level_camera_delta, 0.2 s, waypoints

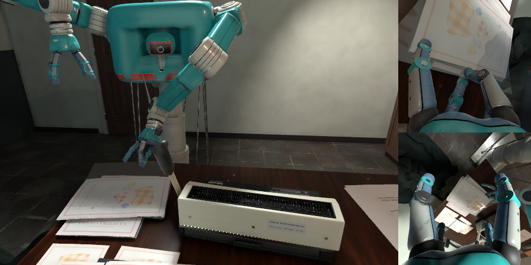R -405 124 828, 0 100 0, 99 0 -17, 126, tips 0 -73 123, 72 0 123, 0 72 123, -72 0 123. L -212 432 821, -26 77 -58, -28 -64 -71, 0, tips 0 8 124, 77 0 122, 0 0 125, -75 0 122. Camera 1252, -1 36 93, 100 3 0

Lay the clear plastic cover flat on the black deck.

R500500500500500500500 L504477499500501500501t500472478i499500501m500541462r500500499
